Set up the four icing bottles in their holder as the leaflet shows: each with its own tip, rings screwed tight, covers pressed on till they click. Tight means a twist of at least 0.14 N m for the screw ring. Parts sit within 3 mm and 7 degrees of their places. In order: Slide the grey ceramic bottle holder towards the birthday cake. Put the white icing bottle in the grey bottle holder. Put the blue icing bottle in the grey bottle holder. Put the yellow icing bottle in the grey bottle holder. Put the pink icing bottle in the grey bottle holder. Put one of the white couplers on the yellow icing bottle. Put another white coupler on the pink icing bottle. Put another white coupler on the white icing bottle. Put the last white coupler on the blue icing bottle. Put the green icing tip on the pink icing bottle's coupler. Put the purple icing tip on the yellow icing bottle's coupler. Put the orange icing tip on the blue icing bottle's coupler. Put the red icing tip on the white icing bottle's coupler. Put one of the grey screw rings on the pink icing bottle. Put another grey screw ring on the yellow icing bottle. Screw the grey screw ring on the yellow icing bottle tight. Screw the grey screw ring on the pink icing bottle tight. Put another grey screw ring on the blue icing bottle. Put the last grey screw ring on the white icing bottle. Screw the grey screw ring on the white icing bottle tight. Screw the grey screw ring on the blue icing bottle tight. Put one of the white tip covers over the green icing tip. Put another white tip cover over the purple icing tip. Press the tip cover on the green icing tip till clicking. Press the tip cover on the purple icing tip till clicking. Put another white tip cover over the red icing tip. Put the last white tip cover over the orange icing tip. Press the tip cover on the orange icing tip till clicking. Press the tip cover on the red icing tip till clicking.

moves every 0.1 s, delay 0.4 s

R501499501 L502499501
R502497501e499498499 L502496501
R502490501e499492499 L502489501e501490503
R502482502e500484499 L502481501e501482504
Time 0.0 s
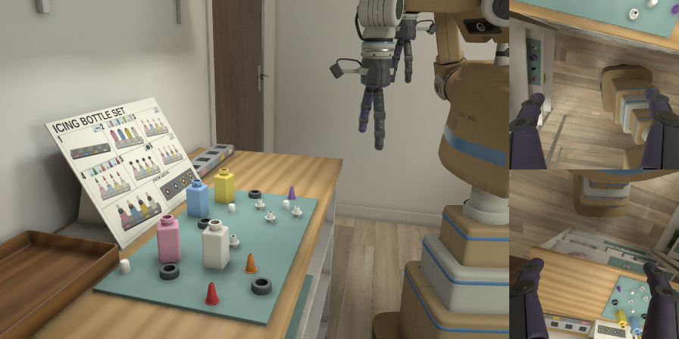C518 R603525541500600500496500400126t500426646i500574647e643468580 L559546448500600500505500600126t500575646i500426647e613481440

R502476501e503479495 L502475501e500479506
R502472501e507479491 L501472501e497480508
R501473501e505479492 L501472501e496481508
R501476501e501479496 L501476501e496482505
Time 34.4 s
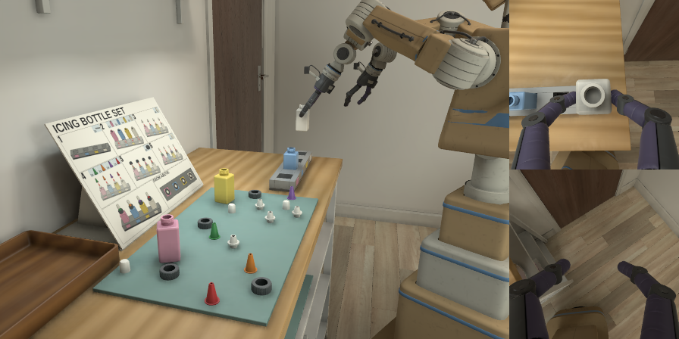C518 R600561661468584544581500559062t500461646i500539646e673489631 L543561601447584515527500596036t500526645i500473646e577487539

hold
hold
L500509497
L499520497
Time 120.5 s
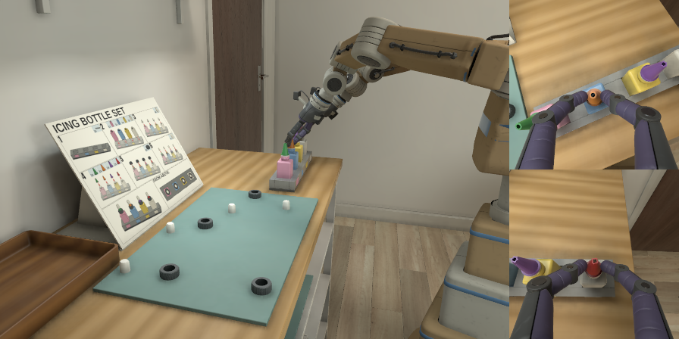C518 R541575600432571520529500596024t500479646i500519647e643509584 L529575558454583532560503580023t500520646i500481647e570502484

R519487478498487492500 L499485473495499491500
R519489478499487492500 L498487470495499491500
R518490478500487492500 L499489471495499491500
R516491481500488493500 L499490475496499492500
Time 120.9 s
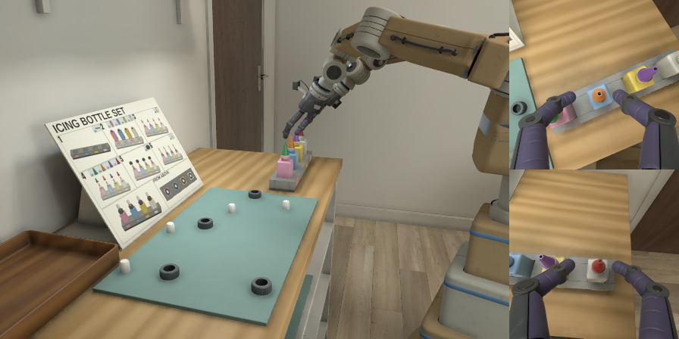C518 R546566594435575513519499598050t500466646i500533647e646499587 L529567553457585530560502580050t500533646i500467647e568495479

R513493485499491494500 L500492480496500494500
R508496492 L501495488498500496500
R504498497500498499500
hold
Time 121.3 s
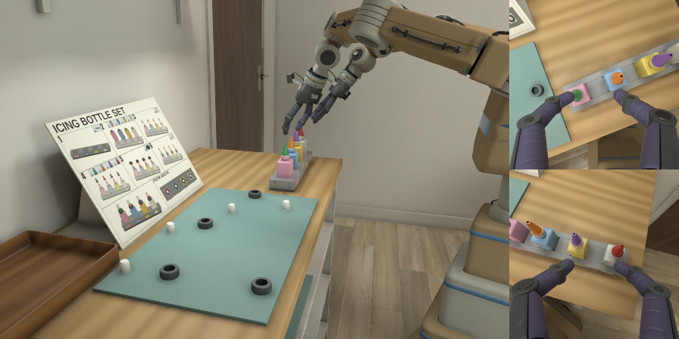C518 R553562585442581501500499600051t500466646i500533647e649493588 L528562541468592523559500580051t500534646i500466647e565491473

hold
hold
hold
hold
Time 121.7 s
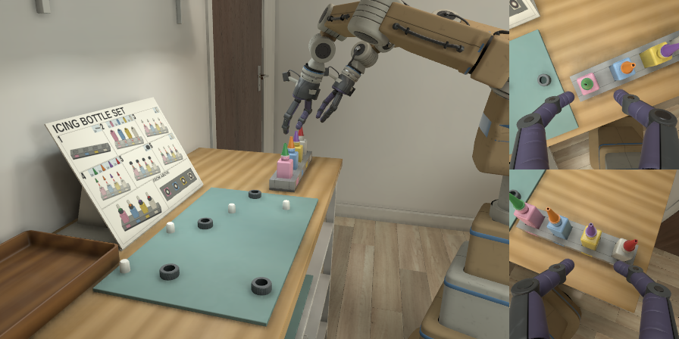C518 R555561582445584497494500600051t500466646i500533647e649492587 L528561537473594521559499580051t500534646i500466647e564490472

L502499499
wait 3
B501505502
B503514507
L500500497500500500500 B505524513
B507533518
L499499497500500500500 B508542522
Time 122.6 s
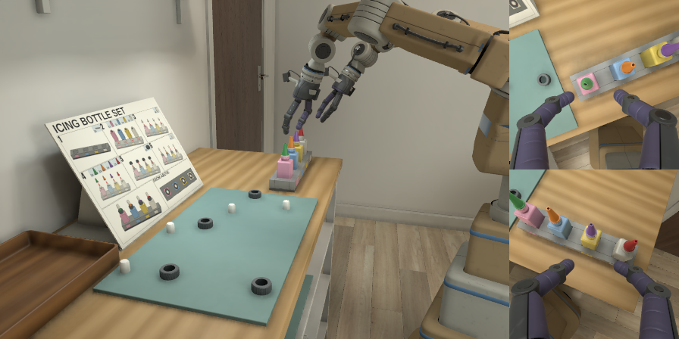C518 R555561581445584497494500600051t500466646i500533647e648492587 L528561537473594521559499581051t500534646i500466647e564490471

B509549526
B511556530
B512562533
B512564534
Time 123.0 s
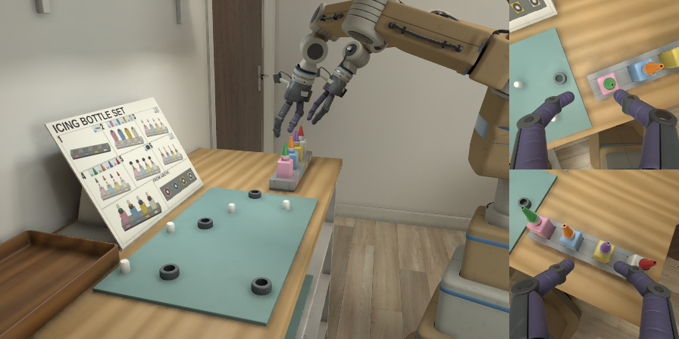C518 R542561568446584494489500599051t500466646i500533647e633492575 L517561523472594519556500583051t500534646i500466647e554490456

B512566535
B512565535
L503499499 B512563534
B512561533
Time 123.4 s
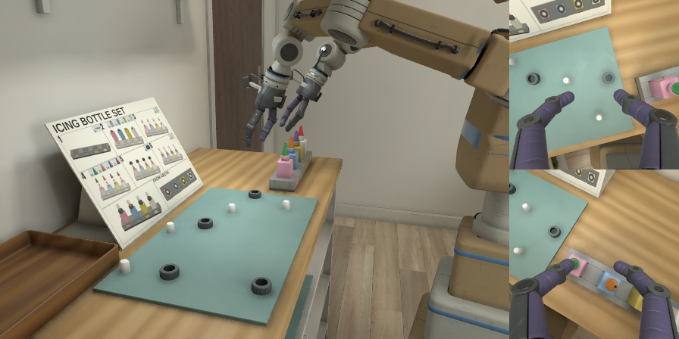C518 R513561534447584489479500598051t500466646i500533647e605492553 L493561486470594516546500589051t500534646i500466647e539490427

B511557530
B509550527
B508543523
B507535518
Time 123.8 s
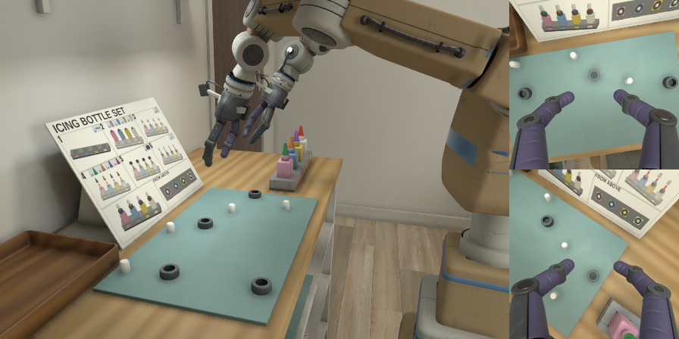C518 R489561497448584483469500595051t500466646i500533647e578492526 L474561447468594513537500593051t500534646i500466647e525490394

B505525513
B503514508
hold
hold
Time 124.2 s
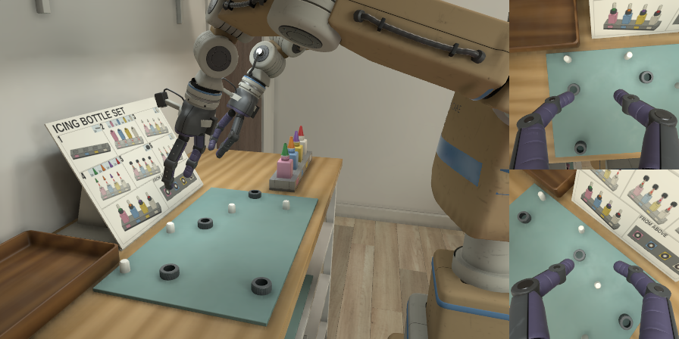C518 R475561473449584480463499593051t500466646i500533647e562492507 L464561422467594511531500595051t500534646i500466647e518490370

hold
hold
R501512498 L501512497
R502526500 L502526498
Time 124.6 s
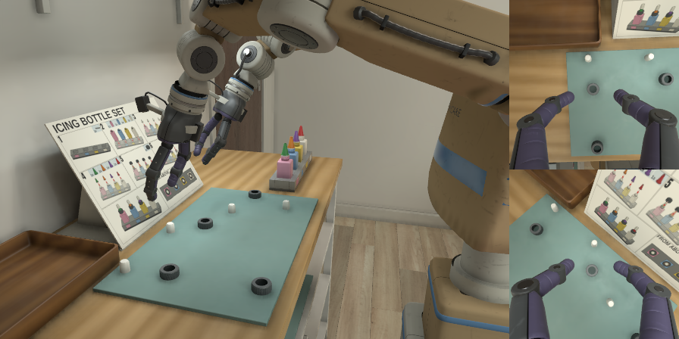C518 R472561466449584479461500592051t500466646i500533647e558492503 L461561415467594510529500596051t500534646i500466647e517490366

R502538500 L501537498
R502545500 L502545497
R502549498 L502549496
R502548498500500500500 L502548496
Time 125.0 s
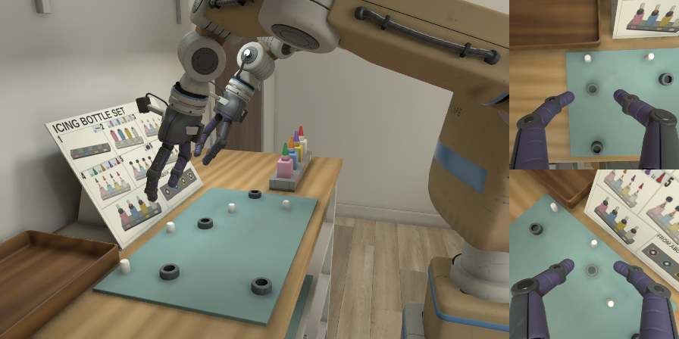C518 R472565466450584479461500592051t500466646i500533647e557495503 L461565414467594510529500596051t500534646i500466647e516493365

R502540499 L503540497
R502530499 L502529498
R503516500 L502516499
R502504501
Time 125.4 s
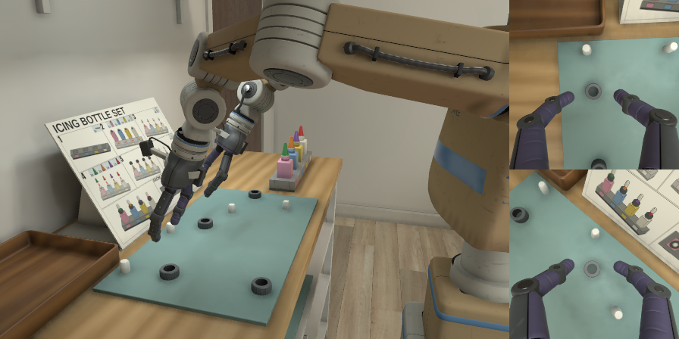C518 R472586465450584479461500592051t500466646i500533647e555508502 L461586414468594510529500596051t500534646i500466647e513505364

hold
hold
hold
hold
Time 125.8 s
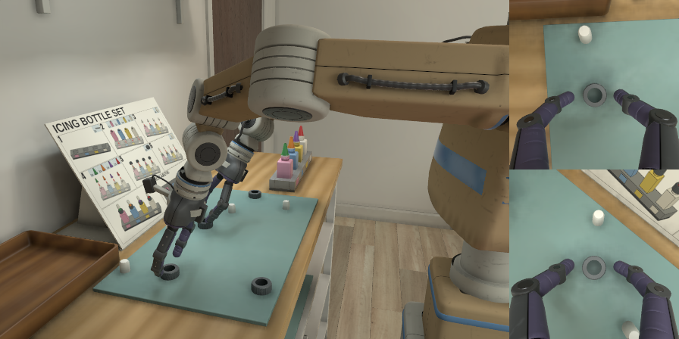C518 R472597465450584479461500592051t500466646i500533647e554514501 L461597413467594510529500596051t500534646i500466647e513511364

R501498499 L501499499
L501498499
L501498499
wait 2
R502505500t500505500i500494500 L503505500t500495500i500505500
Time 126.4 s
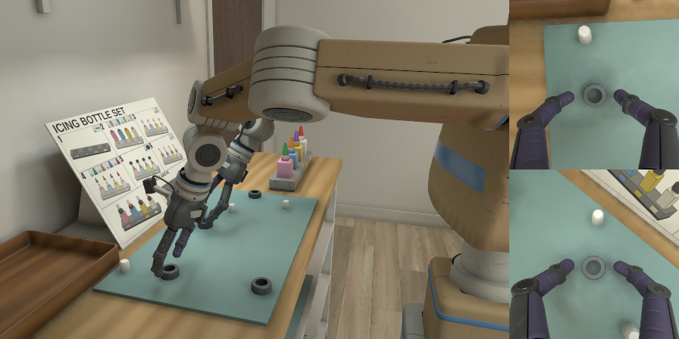C518 R472597465450584479461500592051t500466646i500533647e554514500 L461597413467594510529500596051t500534646i500466647e513511364

R503511501 L504511500
R503510501t500505500i500494500 L503510500t500495500i500505500
R502506500t500506500i500494500 L502505500t500495500i500506500
Rt500506500i500494500 L502502500t500495500i500506500
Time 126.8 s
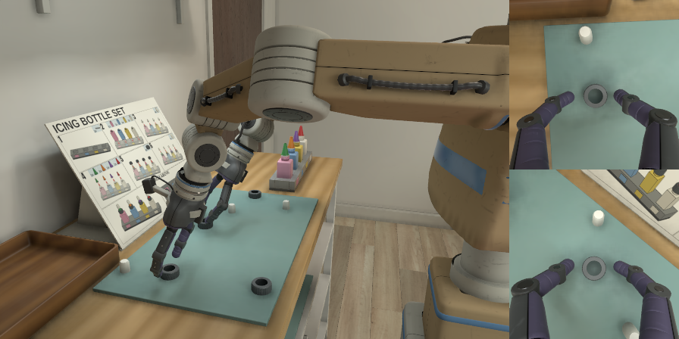C518 R472598465450584479461500592049t500467646i500532647e554515500 L461598413467594510529500596049t500533646i500467647e513511364

Rt500506500i500494500 Lt500495500i500506500
Rt500506500i500494500 Lt500495500i500506500
R502500501t500502499i500497499 L502500501500500500500t500498500i500506500
Rt500505498i500492497 Lt500497499i500505499
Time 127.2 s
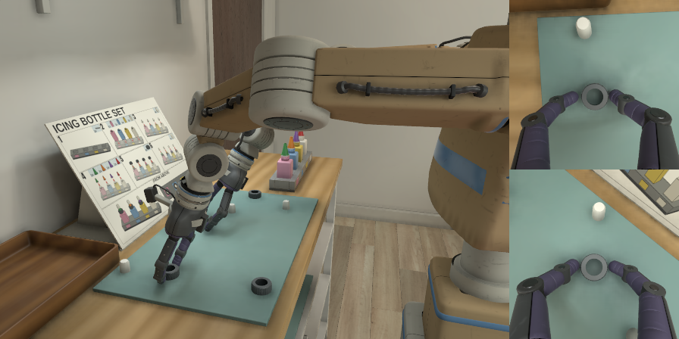C518 R472601465450584479461500592033t500475646i500525647e554517500 L461601413467594510529500596035t500525646i500474647e513513364

Rt500508497i500487496 Lt500494498i500511497
Lt500492497i500513496
L502500500
R502497501 L502498500t500492498
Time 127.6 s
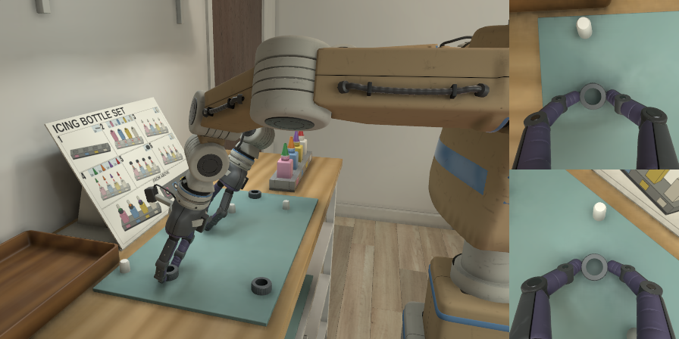C518 R472601465450584479461500592030t500476646i500523647e554517500 L461601413467594510529500596032t500523646i500475647e513513365

R503487501 L502487500
R505474501t500507498i500491497 L504474501500501500500t500493498i500511497
R516466502500502500500t500505499i500494499 L515465505500506500500t500496499i500507499
R526463504500504500500t500504499i500495499 L525463510500511500500i500506499
R533463505500505500500 L531464513500514500500
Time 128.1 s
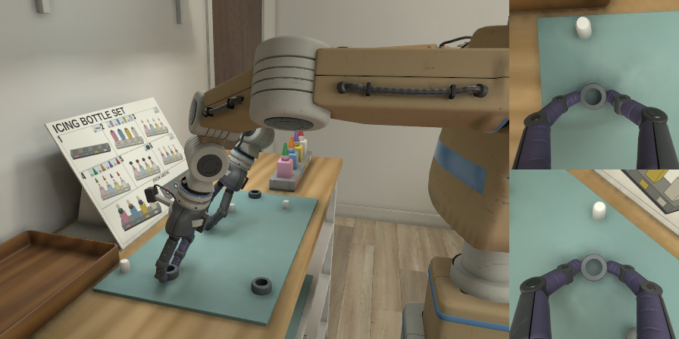C518 R472598465450584479461500592029t500477646i500522646e554516500 L461598413467594510529500596030t500522646i500476646e513512364

R537465506500505499500t500505499i500493498 L533465515500516499500t500495499i500508498
R538466506500506499500t500506498i500491497 L535466516500517499500t500494498i500510497
R537468506500506499500t500507498i500490497 L534467515500516499500i500511497
R538467506500506499500i500489497 L534467515500516499500t500493498i500512497
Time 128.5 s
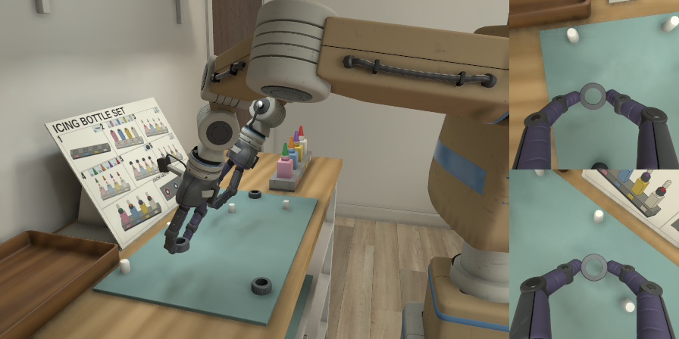C518 R484583467448584482466499594030t500476646i500523647e558503510 L472583418469594516545500589031t500523646i500475647e513502359

R536468506500505499500t500508498i500488497 L533468515499516499500t500492497i500513496
R531473505500505499500 L529472513499513499500
R524479504500504499500 L523479510500510499500
R513488501 L512488506500506499500t500492498
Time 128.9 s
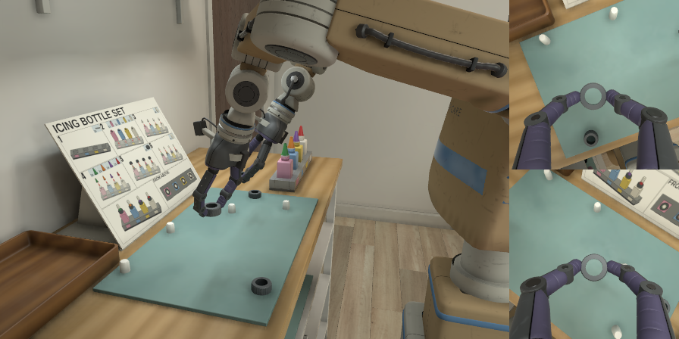C518 R500569470447583486475500597029t500477646i500523647e566490519 L487569424474594523565500576030t500523646i500476647e515492357

R505495500 L504495501t500494499i500508498
Rt500507498i500490497 Lt500496500i500505499
R501499499t500504499i500494498 L501499499t500496499
Rt500503499i500495498
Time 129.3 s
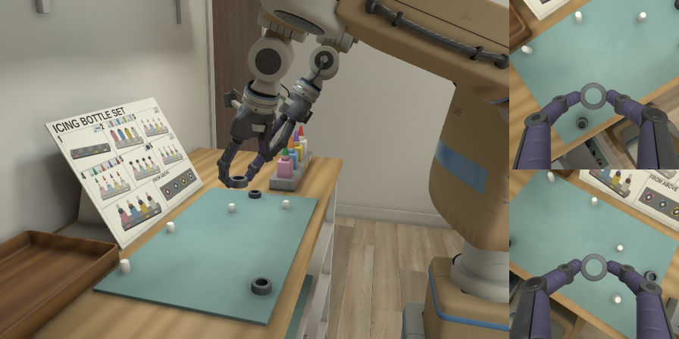C518 R508562471446583488479500598029t500477646i500523647e571483522 L494562428477594525574500567030t500523646i500476647e517486358

hold
hold
R501499499t500504499i500495499
hold
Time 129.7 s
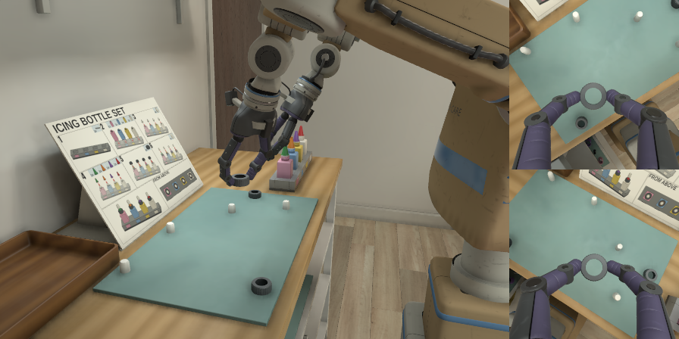C518 R508561471447584488479500598030t500477646i500523647e571483522 L494561428478594525574500567031t500523646i500475647e517486358

hold
hold
B500499500
B500493501
B501483501
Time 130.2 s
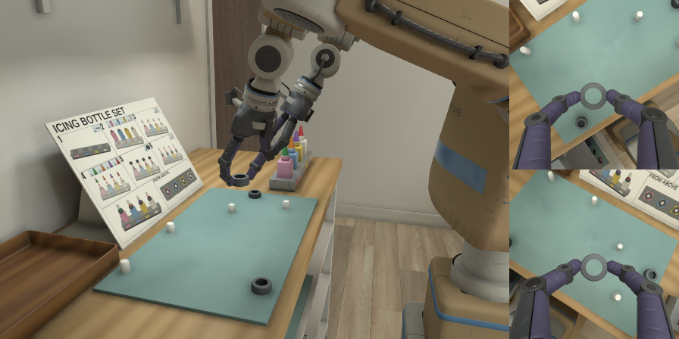C518 R508562471447584488479500598030t500476646i500523647e571483522 L494561428478594525574500567031t500523646i500475647e517486358

B501474500
B501467500
L502498502500500501500 B501459501
B501451501
B501445501
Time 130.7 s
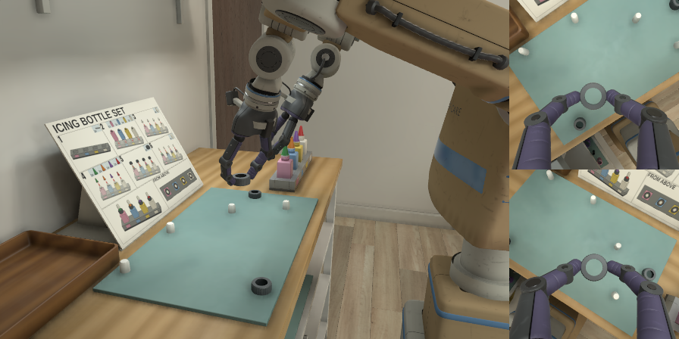C518 R509561475447584489479500598030t500476646i500523647e573483529 L495561432478594526574499567031t500523646i500475647e519486365

L502499501 B501441501
B501435501
B502433501
B502432501
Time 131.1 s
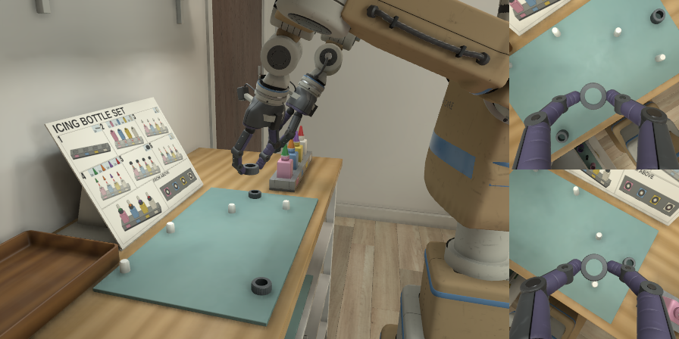C518 R514562493447584488478500598030t500476646i500523647e578483548 L501561451477594526574500567031t500523646i500475647e525486384

B502429501
B501430501
B501433501
B502435501
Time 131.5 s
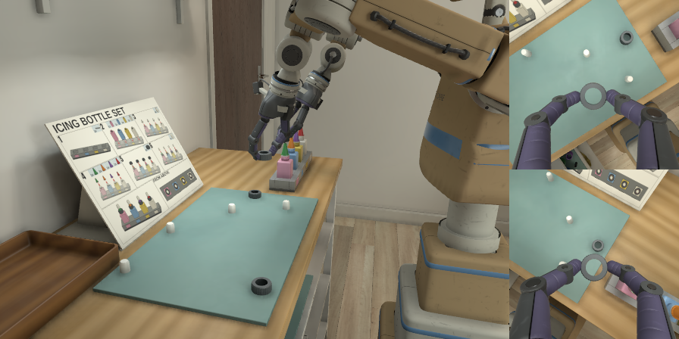C518 R521562520447584488478500598030t500476646i500523647e585483575 L508561477477594525574500567031t500523646i500475647e533486411

B502439501
B501445501
R501499498 B501451501
B501456501
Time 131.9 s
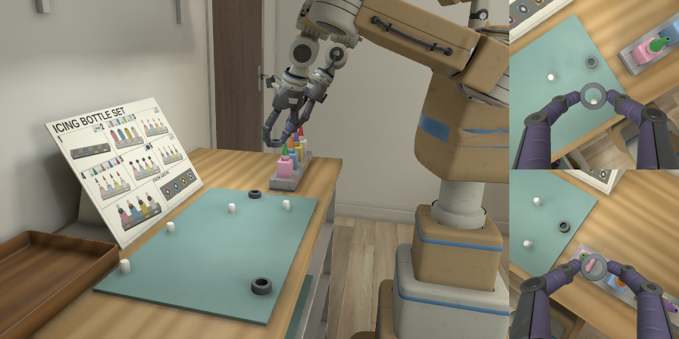C518 R529562549447584488478500597030t500476646i500523647e593483604 L516561506477594525574500568031t500523646i500475647e541486440

B501465500
B500472500
B500481500
B500490500
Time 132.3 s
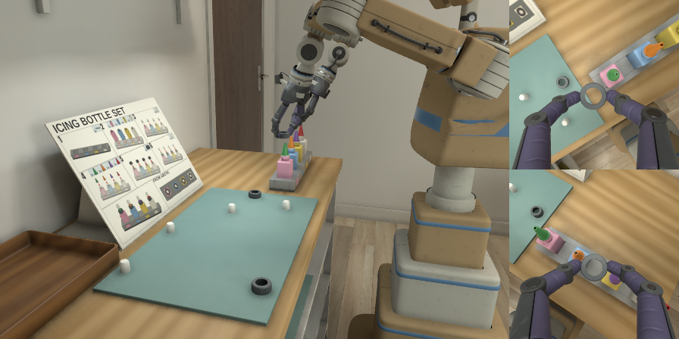C518 R535562572447584487477500597030t500476646i500523647e598483625 L522561529477594525573500568031t500523646i500475647e547486461

hold
hold
hold
hold
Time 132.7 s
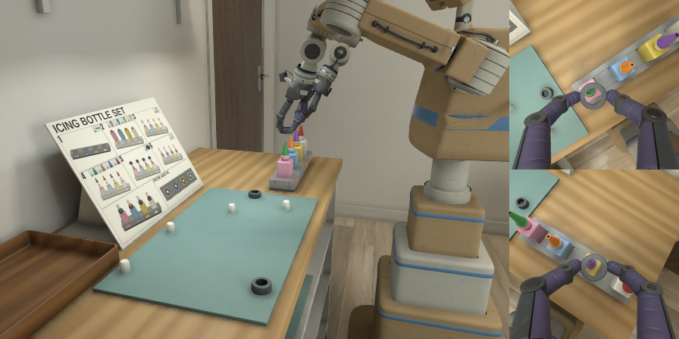C518 R538562582447584487477500597030t500476646i500523647e601483634 L525561539477594525573500568031t500523646i500475647e549486469

R497506495 L498506495
R492514490 L495514490
R493519491 L496519491
R497520495 L499520496
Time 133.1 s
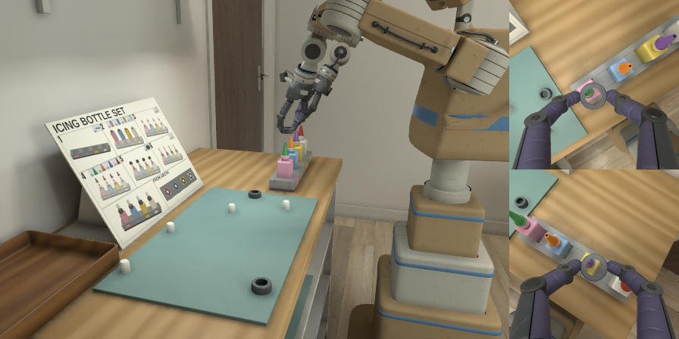C518 R538562582447584488477500597030t500476646i500523647e601483634 L525562539477594525574500568031t500523646i500475647e549486470

R501517498 L501517499
R502512500 L502512500
R502505500
L501500499
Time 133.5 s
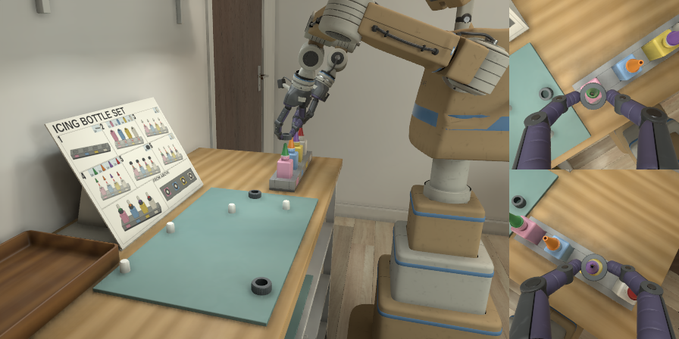C518 R535569579447584488478500597030t500476646i500523647e596488631 L523568536477594525573500568031t500523646i500475647e547491467

R501499500
L501499500
hold
R502500500 L501501500
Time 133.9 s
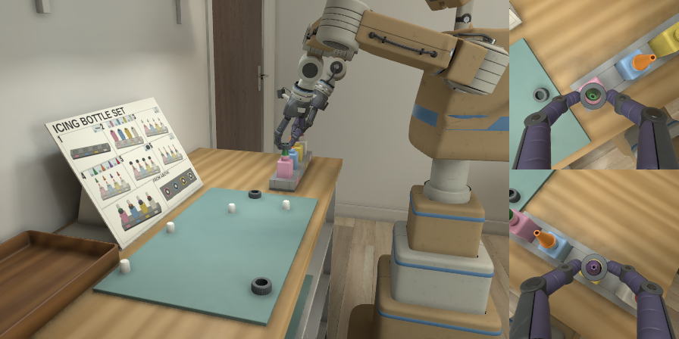C518 R535573579447584488477500597030t500476646i500523647e595491631 L523573536477594525574500568031t500523646i500475647e547493467

R502502500 L501503500
R501504500 L501504500
R501504500 L501504500
R501504500 L502504500
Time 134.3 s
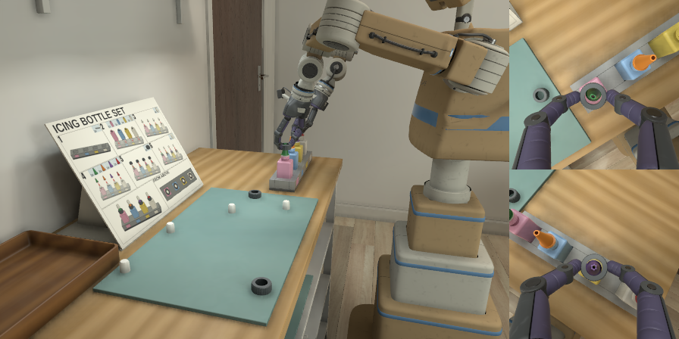C518 R535574579447584488477500597030t500476646i500523647e595491631 L523574536477594525573500568031t500523646i500475647e546494467

R501504500 L502504500
R502504499 L501504499
R502505499 L501504499
R501504500 L501504499
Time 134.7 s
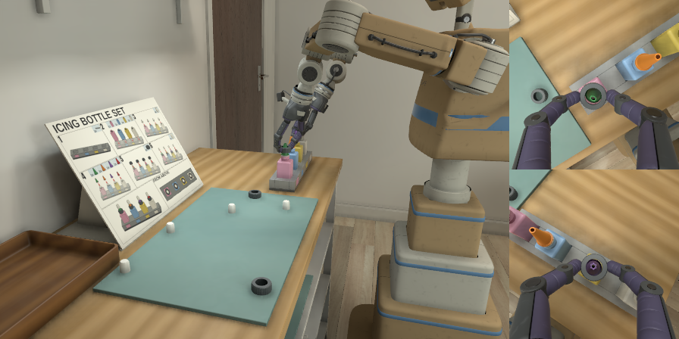C518 R535576579447584488477500597030t500476646i500523647e595493631 L523576537477594525573500568031t500523646i500475647e546495468

R501503500 L501503500
hold
hold
Rt500505499i500493499
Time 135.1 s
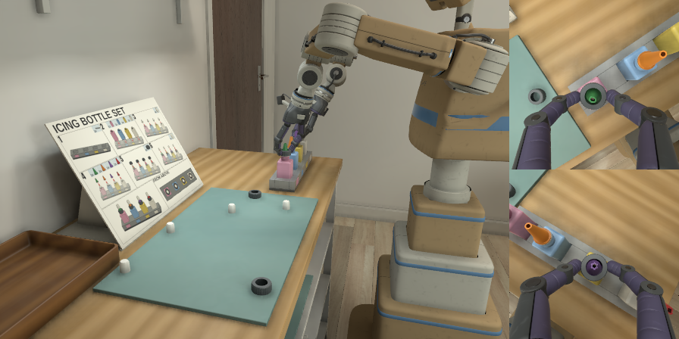C518 R535579579447584488477500597030t500476646i500523647e594494631 L523578536477594525574500568031t500523646i500475647e546496468

Rt500506498i500492498
R501499500t500503499i500496499 Lt500498499i500503499
Rt500499500i500501500 Lt500501500i500501500
R501498500t500497500i500502500 L501498500t500502500i500498500
Rt500496500i500504500 Lt500504500i500496500
R500498500501501495500t500493500i500507500 L501499500495500496500t500508500i500492500
R499498500503501487500 L499500501487500488500i500495500
R498498499506500478500t500497500 L499499502484494483500t500504500e512494555
R497498500507500471500 L500498503486483484500e518495559
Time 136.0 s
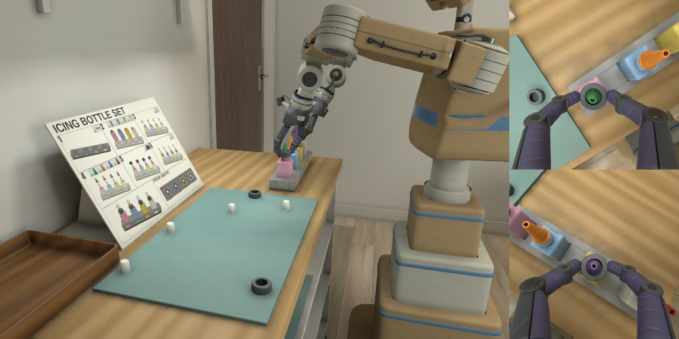C518 R535579579447584488477500597035t500474646i500525647e594494631 L523578537477594525573500568036t500526646i500473647e546497468

R498497498507500471500e484498437 L500497502491472489500
R499497497506499475500 L501497500496462495500e510501525
R499496497504498484500 L502499498499457499500
R500496497 L502499499500455501500e501501503
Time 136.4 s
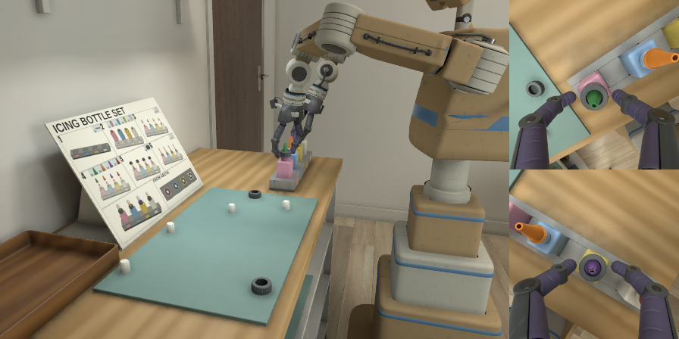C518 R534579580469595493478500598046t500469646i500531647e589492618 L523579537494600507568499573047t500532646i500469647e550494488

L502499500500454501500
R502499501 L502498501500454500500e501502504
L502499500500454500500
L502499499499455500500e502501504
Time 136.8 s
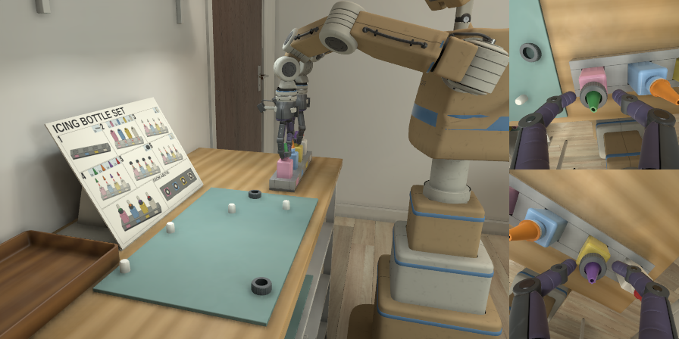C518 R534579579500600500476500597046t500469646i500531647e586494598 L523579537501600500518500598047t500532646i500468647e553494493

L501499498500454500500
L501498499500455500500e501501503
L502499499500455500500e502498504
L502499499499454500500
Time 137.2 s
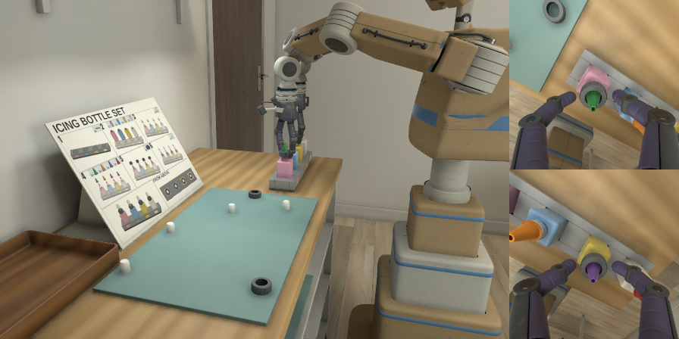C518 R534579579500600500476500597046t500469646i500531647e586494598 L523579537500600500450500587047t500532646i500468647e553495493

L502499499500455500500e500504503
L502499500500455500500e501501502
L502498499500455500500
L502498499500455500500e501501504
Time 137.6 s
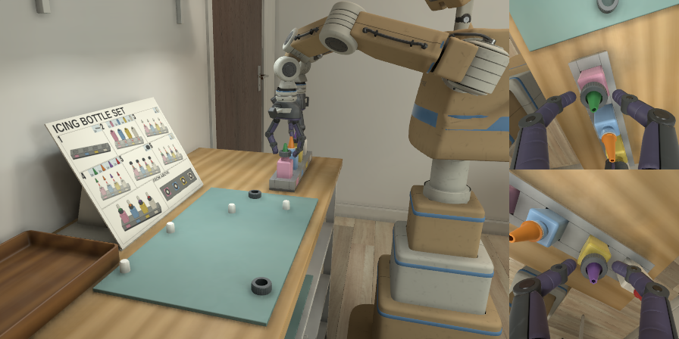C518 R534579579500600500476500597046t500469646i500531647e586494598 L523579537500600500406500535047t500532646i500468647e553495493

L502499499500454500500
L502499500500454500500e501501503
L502499499500454500500
L502499499500455500500e501501503
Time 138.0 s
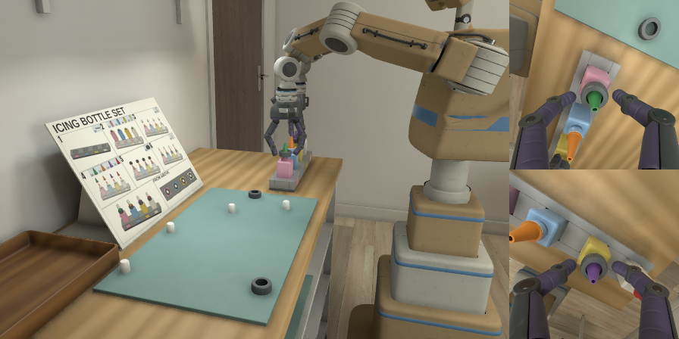C518 R534579579500600500476500597046t500469646i500531647e586494598 L523579537500600500408500460047t500532646i500468647e553495493

L501499499500455500500e502499504
L502498499500455500500
L502498499500455500500e500503502
L501500499500455500500e502500505
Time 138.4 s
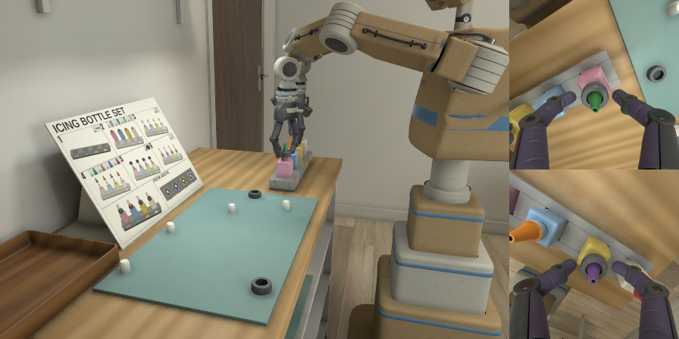C518 R534579579500600500476500597046t500469646i500531647e586494598 L523579537500600500448500415047t500532646i500468647e553495493

L502499499500455500500
L502498500500454500500e501502503
L502499499500458500500
L502499499500465500500e501501503
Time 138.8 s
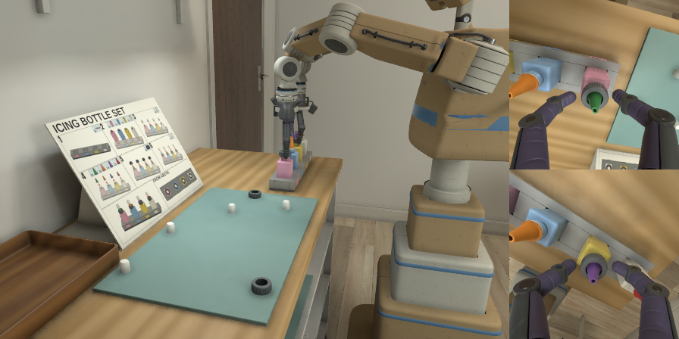C518 R534579579500600500476500597046t500469646i500531647e586494598 L523579537500600500513500401047t500532646i500468647e553494493

L501499499500477500500
hold
L502499500500498500500
hold
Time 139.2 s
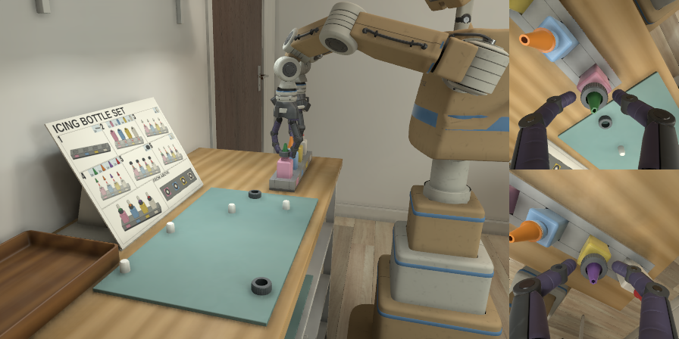C518 R534579579500600500476500597046t500469646i500531647e586494598 L523579537500600500574500433047t500532646i500468647e553495493

hold
hold
hold
R503499502 L503499500
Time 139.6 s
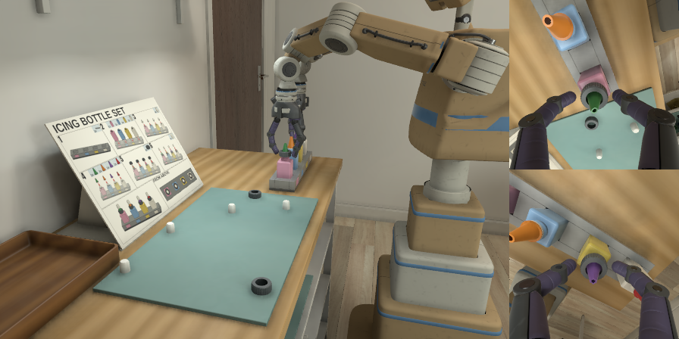C518 R534579579500600500476500597046t500469646i500531647e586494598 L523579537500600500580500440047t500532646i500468647e553495493

R504499502
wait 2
Rt500502500i500497500 Lt500497500i500503500
R502500500t500505500i500495500 Lt500495500i500505500
Rt500505500i500495500 Lt500495500i500505500
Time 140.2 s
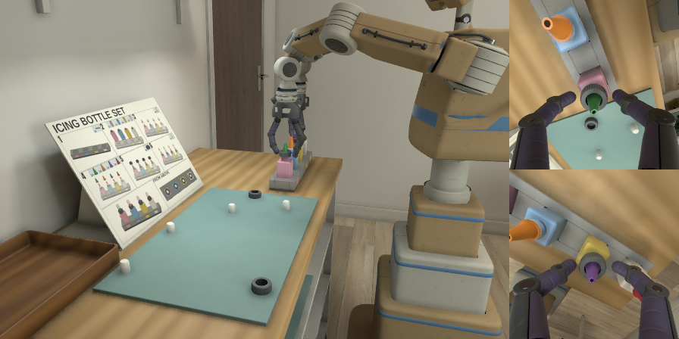C518 R534579579500600500476500597046t500469646i500531647e586494599 L523579537500600500580500440047t500532646i500468647e553495493

R502499501t500505500i500494500 Lt500495500i500506500
Rt500505500i500494500 L502499499t500495500i500506500
Rt500505500i500494500 Lt500495500i500506500
Rt500499500i500494500 Lt500495500i500501500
Rt500504499i500494498 Lt500496499i500507498
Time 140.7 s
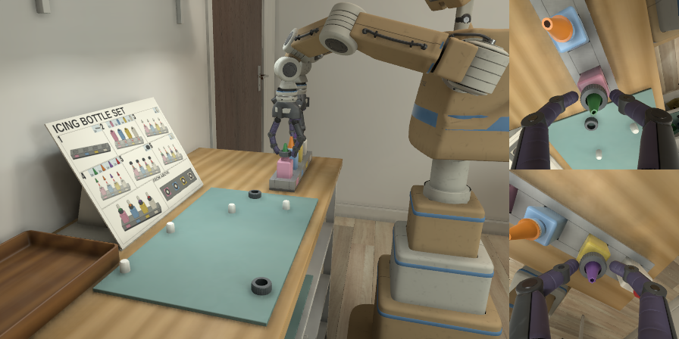C518 R534579579500600500476500597037t500473646i500527647e586494599 L523579537500600500580500440038t500527646i500473647e553495493

R502499500t500509497i500489496 Lt500493497i500513495
Rt500514495i500485494 Lt500490496i500519493
R502499500500503500500t500514495i500482493 L501499499500503500500t500488496i500520493
R502499500500520500500t500519493i500474489 L502499500500521500500t500482493i500527489
